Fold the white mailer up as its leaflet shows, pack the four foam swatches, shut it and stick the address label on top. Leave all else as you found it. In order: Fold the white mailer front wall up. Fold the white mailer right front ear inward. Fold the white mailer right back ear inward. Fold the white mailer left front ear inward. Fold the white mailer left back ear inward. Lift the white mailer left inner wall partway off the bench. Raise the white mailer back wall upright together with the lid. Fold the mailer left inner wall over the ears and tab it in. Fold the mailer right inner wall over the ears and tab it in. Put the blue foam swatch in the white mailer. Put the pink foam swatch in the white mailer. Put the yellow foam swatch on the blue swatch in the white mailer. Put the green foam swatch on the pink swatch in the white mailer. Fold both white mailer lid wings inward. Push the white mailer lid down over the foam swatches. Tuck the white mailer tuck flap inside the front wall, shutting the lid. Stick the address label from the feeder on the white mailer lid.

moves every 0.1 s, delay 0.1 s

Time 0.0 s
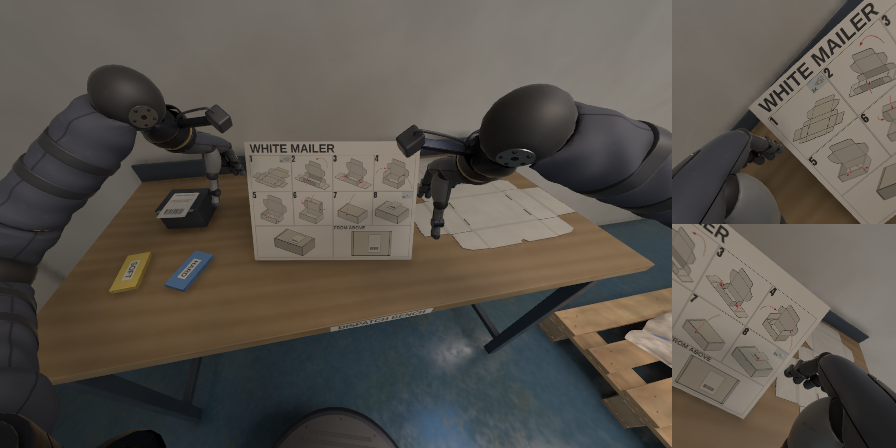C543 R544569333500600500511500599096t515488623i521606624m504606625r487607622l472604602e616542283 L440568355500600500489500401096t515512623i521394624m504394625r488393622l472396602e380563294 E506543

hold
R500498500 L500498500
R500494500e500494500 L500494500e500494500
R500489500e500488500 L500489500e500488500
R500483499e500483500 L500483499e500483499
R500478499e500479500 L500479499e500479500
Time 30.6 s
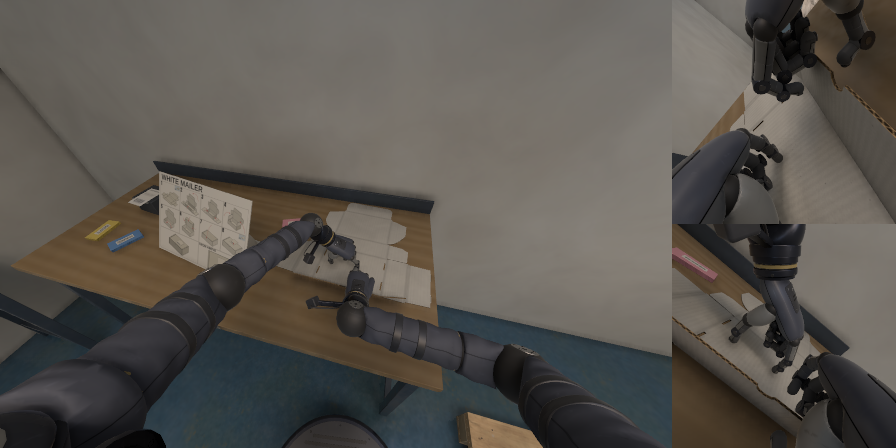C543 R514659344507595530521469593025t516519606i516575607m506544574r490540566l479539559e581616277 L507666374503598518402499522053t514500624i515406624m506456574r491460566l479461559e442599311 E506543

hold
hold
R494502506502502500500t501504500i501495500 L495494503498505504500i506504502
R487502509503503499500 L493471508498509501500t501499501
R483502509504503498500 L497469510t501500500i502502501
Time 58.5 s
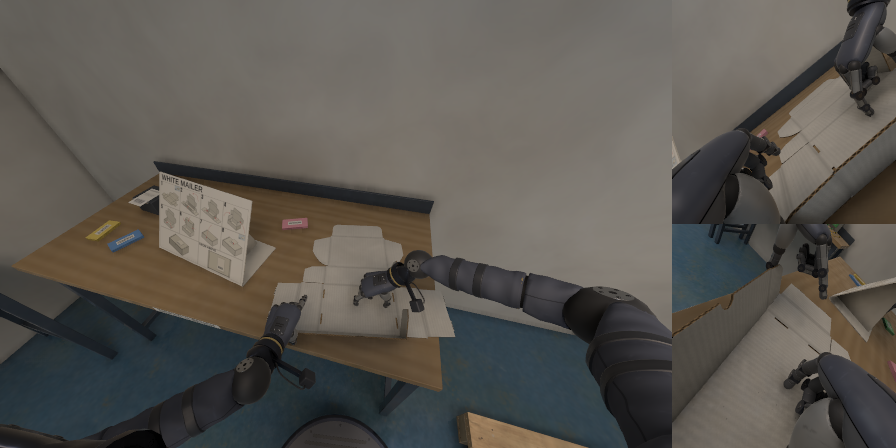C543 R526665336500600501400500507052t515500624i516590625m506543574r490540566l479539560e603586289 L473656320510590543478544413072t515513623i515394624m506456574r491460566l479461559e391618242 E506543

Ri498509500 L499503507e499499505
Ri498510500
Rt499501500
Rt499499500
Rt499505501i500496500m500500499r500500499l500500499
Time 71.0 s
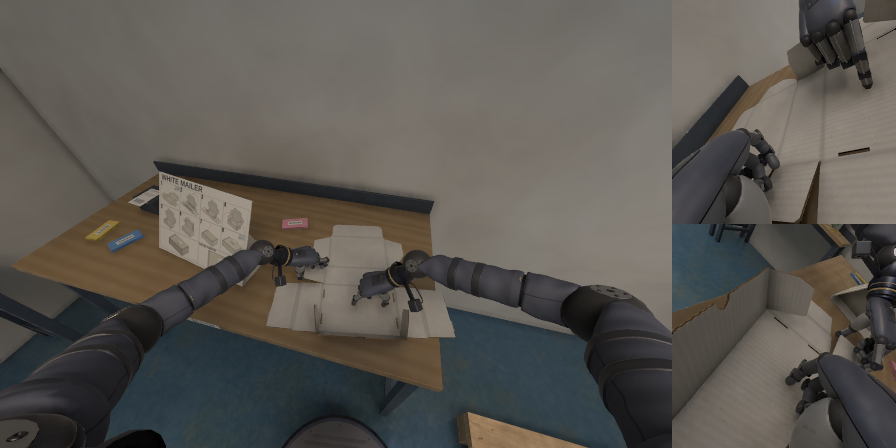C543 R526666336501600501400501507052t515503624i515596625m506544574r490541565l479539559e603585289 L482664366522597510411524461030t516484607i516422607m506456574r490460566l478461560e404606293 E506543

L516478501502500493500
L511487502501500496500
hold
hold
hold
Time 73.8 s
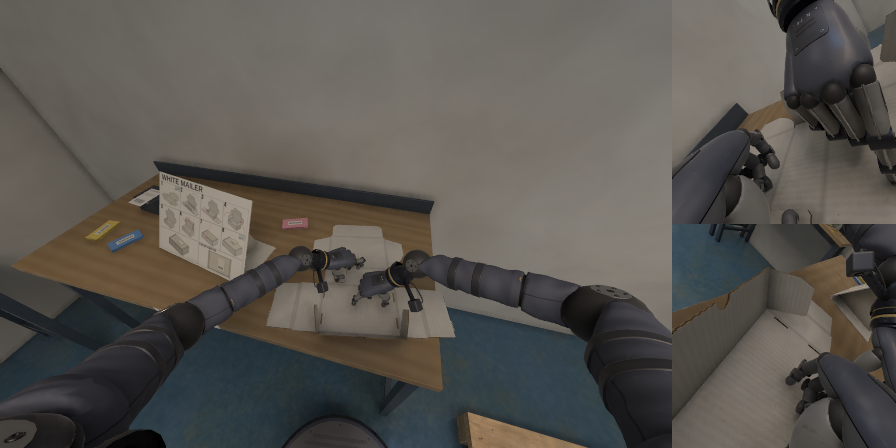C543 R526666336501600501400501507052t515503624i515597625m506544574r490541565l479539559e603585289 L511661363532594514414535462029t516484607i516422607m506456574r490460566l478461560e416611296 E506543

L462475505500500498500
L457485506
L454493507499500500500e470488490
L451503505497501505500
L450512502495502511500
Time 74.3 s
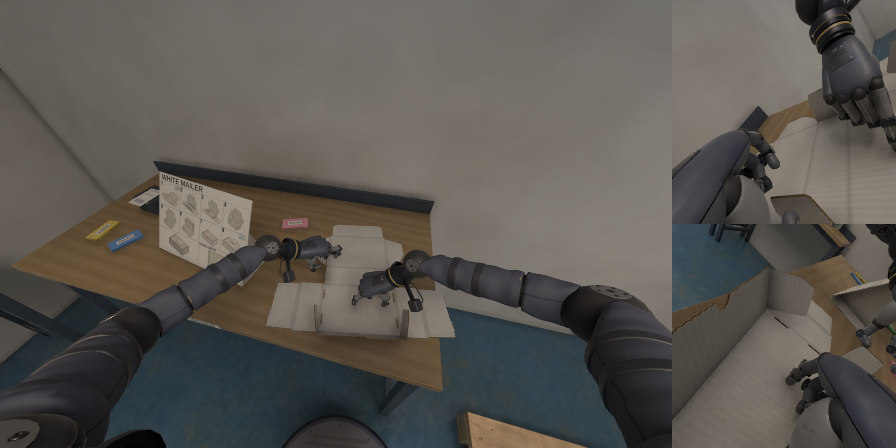C543 R526666336501600501400501507052t515503624i515597625m506544574r490541565l479539559e603585289 L488650365533593515415536463030t516484607i516422607m506456574r490460566l478461560e400604292 E506543

L454517490495507513500
L459517476496513511500
L463517466496516510500
L465517463497518510500
L468518464497518509500
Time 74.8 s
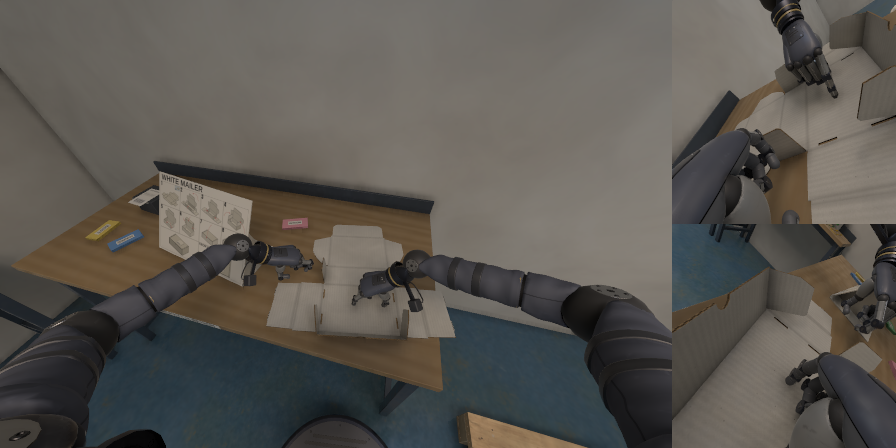C543 R526666336501600501400501507052t515503624i515597625m506544574r490541565l479539559e603585289 L464658352515599505403515479030t516484607i516422607m506456574r490460566l478461560e388598285 E506543

L471520467497516508500
L480523479498510506500e492496493
L491525492498505503500
L499517500
L501508503
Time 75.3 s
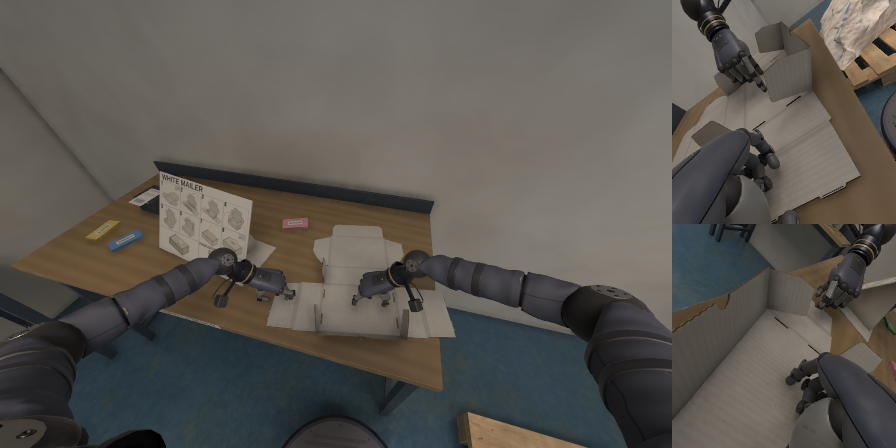C543 R526666336501600501400501507052t515503624i515597625m506544574r490541565l479539559e603585289 L453667339505600500400505498030t516484607i516422607m506456574r490460566l478461560e384597282 E506543

hold
hold
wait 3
L500501503
hold
hold
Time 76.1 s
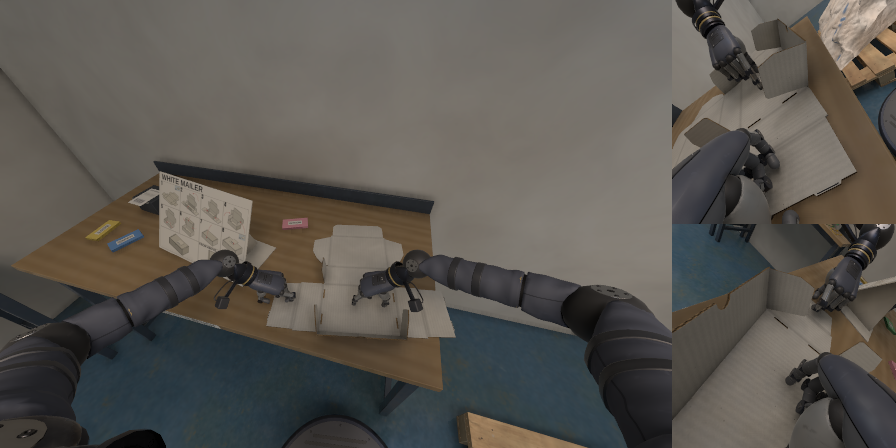C543 R526666336501600501400501507052t515503624i515597625m506544574r490541565l479539559e603585289 L453669339505600500400505499030t516484607i516422607m506456574r490460566l478461560e385597281 E506543

hold
L502506504500500500500
L504509504
L506508503
L508505503
L508504502500500498500
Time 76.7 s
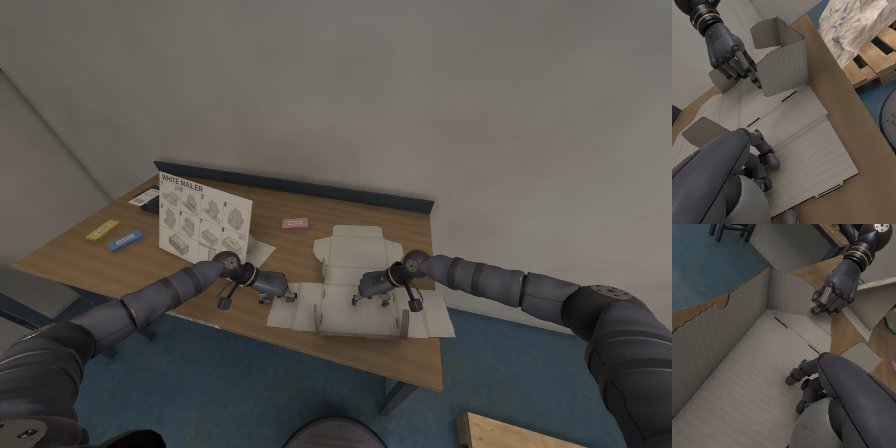C543 R526666336501600501400501507052t515503624i515597625m506544574r490541565l479539559e603585289 L455670340505600500400505499029t516484607i516423607m506456574r490460566l478461560e386599282 E506543

L506503502500500495500
L503500502499500488500
L501498502499500482500t501499500
L500495502500500478500t501498499
L500493502500500477500
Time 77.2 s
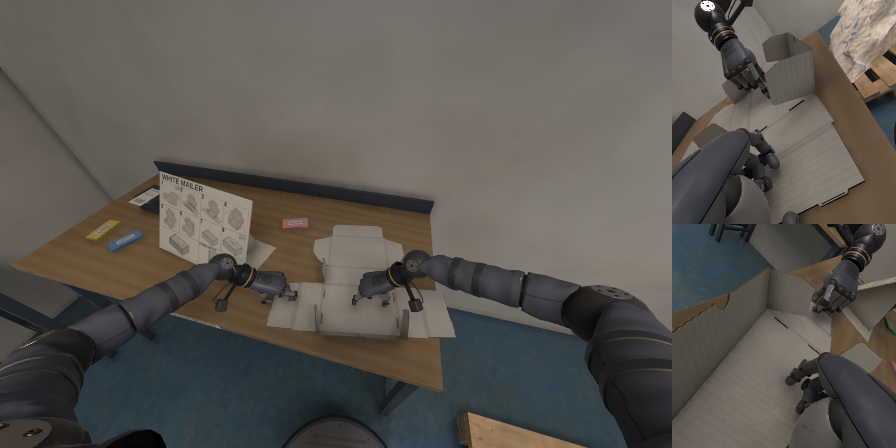C543 R526666336501600501400501507052t515503624i515596625m506544574r490541565l479539559e603585289 L456669340520598501402520498031t515485607i516422607m506456574r490460566l478461560e386601279 E506543

L501491502500500483500t501497499
L504490502
L509489502499500506500
L514488501498501517500
L517488501498501523500
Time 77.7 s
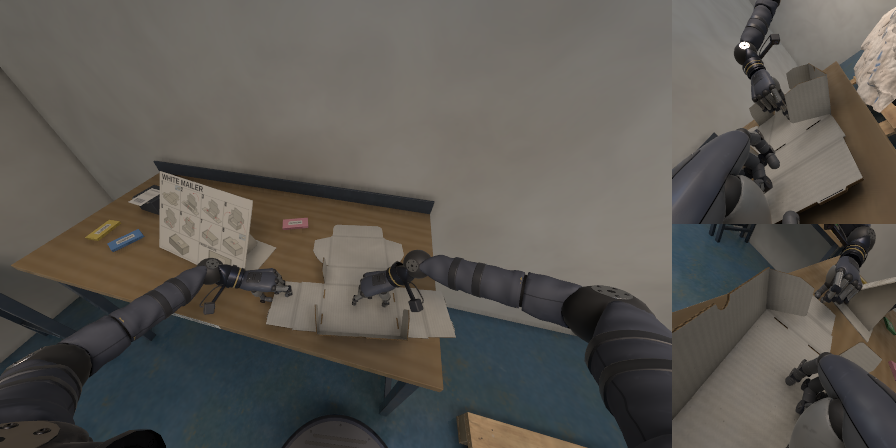C543 R527666336501600501400501507052t515503624i515596625m506544574r490541565l479539559e604586289 L457662340534594501406534498030t516485607i516422607m506456574r490460566l478461560e385600277 E506543

L519490501499500525500t501497499e499479524
L521491501499500525500
L520492501499500522500
L508493501499500510500
L492496502499500496500t501497498
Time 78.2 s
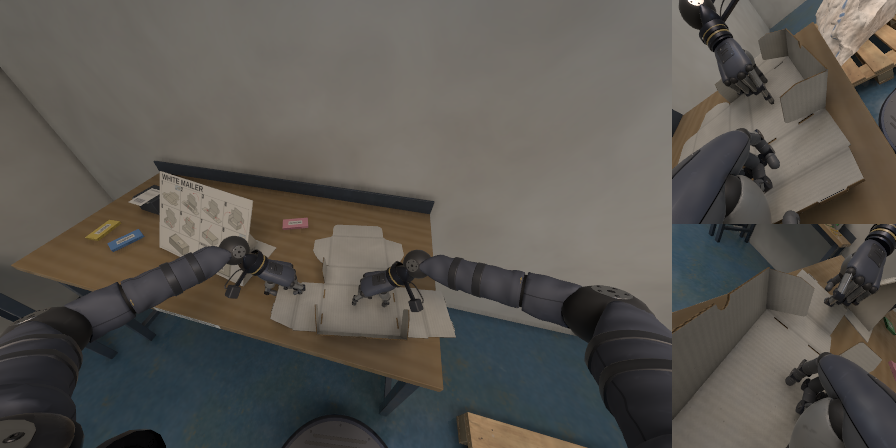C543 R526665336501600501400501507052t515503624i515596625m506544574r490541565l479539559e604585289 L462657339495600501400495499030t516484607i516422607m506456574r490460566l478461560e386593288 E506543

L479508504500499489500t500499499
L476522505500499486500t499502500
L482527504500500487500
L490525504500500488500t499502501
L499522504500500491500
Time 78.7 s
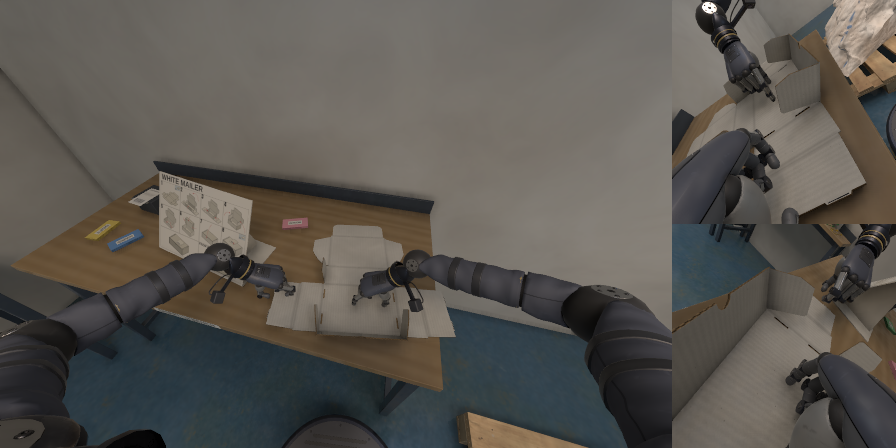C543 R526665336501600501400501507052t515503624i515597625m506544574r490541565l479539559e603585289 L454663339513599501401513498029t516483607i516422607m506456574r490460566l478461560e383596280 E506543

L506519503500500495500
L512511502500501498500
L516502502500501499500
L515487502499500496500
L512476502499500494500e495493500
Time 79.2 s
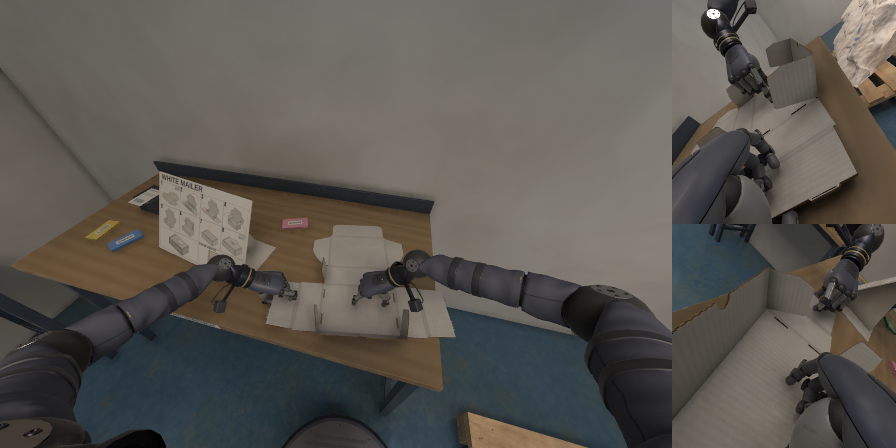C543 R526665336501600501400501507052t515503624i515597625m506544574r490541565l479539559e603585289 L459667339522598501402522499029t515484607i516422607m506456574r490460566l478461560e386600279 E506543

L506482503500500496500
hold
hold
L500502503
L501500503499500499500
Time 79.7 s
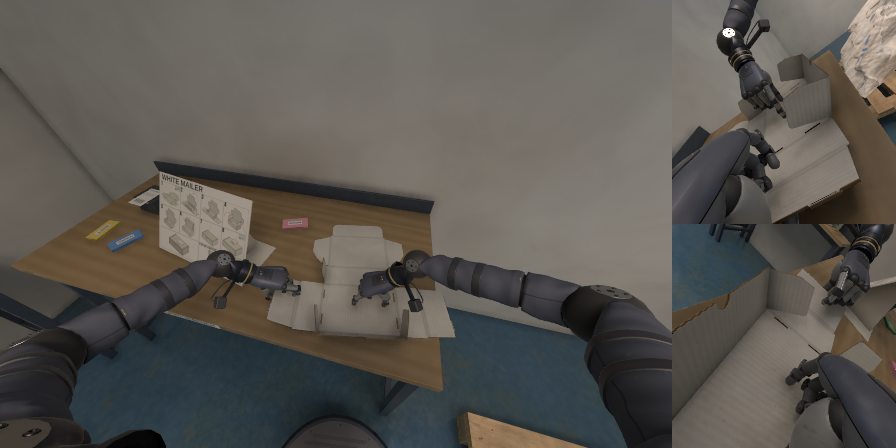C543 R526666336501600501400501507052t515503624i515597625m506544574r490541565l479539559e603585289 L461661339526596501404526499029t516484607i516422607m506456574r490460566l478461560e384598279 E506543

L505488503499500495500
L510476503500500491500t500500499
L515471502500500488500
L518471502500500487500t500500499
L521473502500500488500
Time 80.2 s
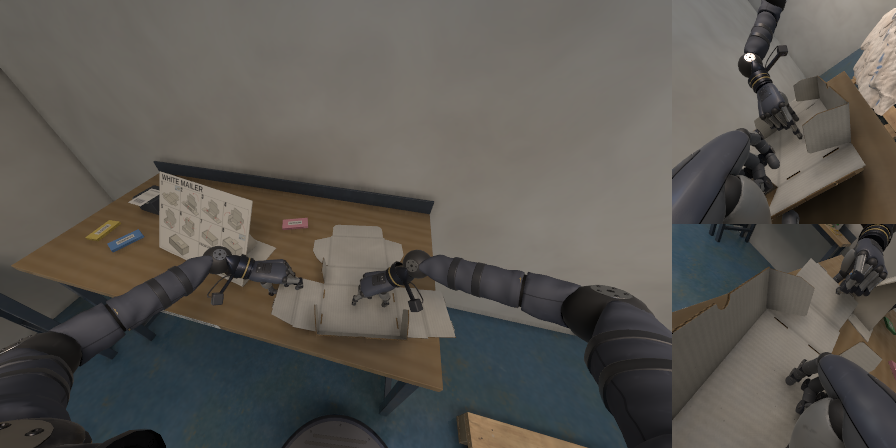C543 R526666336501600501400501507052t515503624i515597625m506544574r490541565l479539559e603585289 L467648338542591501409542499029t516484607i516422607m506456574r490460566l478461560e384599278 E506543

L524476502500500489500
L528480501499500492500e506503505
L532485501499500496500e507502510
L535491502e511504512
L537497502e514507512
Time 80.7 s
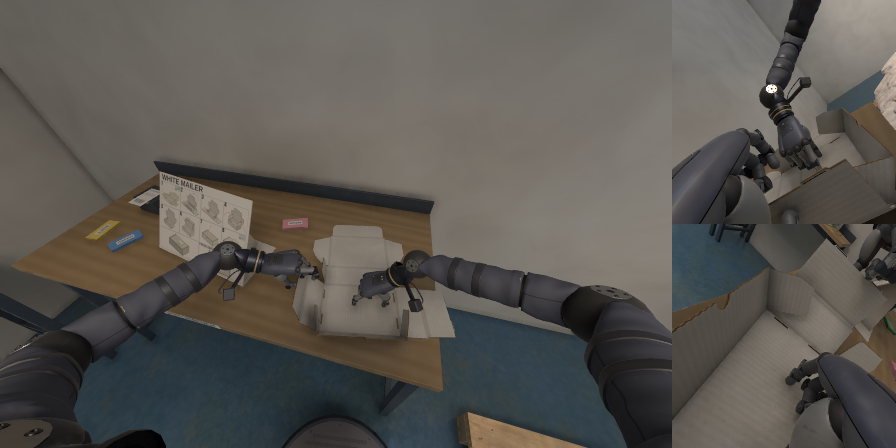C543 R526666336501600501400501507052t515503624i515597625m506544574r490541565l479539559e603585289 L483637337552585501415552499029t516484607i516422607m506456574r490460566l478461560e387601281 E506543

L537504502t501500500e517509512
L530509501e515509509
L501504503e500501499
L470496506e484491489
L453497507500500498500e477488483
